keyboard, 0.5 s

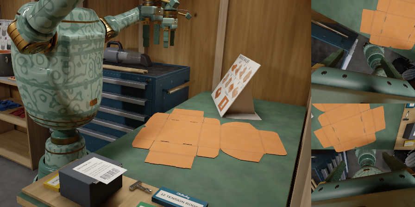R -12 81 1018, -1 100 0, -29 0 -96, 110. L 68 116 1360, 0 100 0, -29 0 -96, 110. Base. Camera 450, 1 29 96, 100 -3 0

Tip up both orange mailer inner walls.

B 9 65 3.8
